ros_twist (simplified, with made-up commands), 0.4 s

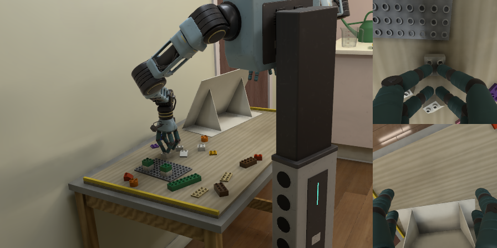R 352 -298 1048, 0 0 -100, 0 100 0, 112, tips 19 -66 131, 19 66 131, -19 66 131, -19 -66 131. L 455 169 808, 0 0 -100, 97 25 0, 5, tips 19 10 131, 19 -11 131, -19 -9 131, -19 9 131. Base. Camera -916 1060 1465, 77 -55 -32, -60 -79 -7

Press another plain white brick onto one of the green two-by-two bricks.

right_twist: {linear: {x: 0.001, y: 0.000, z: 0.000}, angular: {x: 0.00, y: 0.00, z: 0.00}}
right_gripper: {position: 0.112}
right_thumb: {thumb_x: 0.000, thumb_y: 0.000, thumb_z: 0.000}
right_index: {index_x: 0.000, index_y: 0.000, index_z: 0.000}
right_middle: {middle_x: 0.000, middle_y: 0.000, middle_z: 0.000}
right_ring: {ring_x: 0.000, ring_y: 0.000, ring_z: 0.000}
left_twist: {linear: {x: -0.024, y: 0.051, z: 0.092}, angular: {x: 0.00, y: 0.00, z: 0.00}}
left_gripper: {position: 0.000}
left_thumb: {thumb_x: 0.000, thumb_y: 0.000, thumb_z: 0.000}
left_index: {index_x: 0.000, index_y: 0.000, index_z: -0.002}
left_middle: {middle_x: 0.000, middle_y: -0.001, middle_z: -0.002}
left_ring: {ring_x: 0.000, ring_y: 0.001, ring_z: -0.002}
cmd_vel: {linear: {x: 0.000, y: 0.000}, angular: {z: 0.000}}
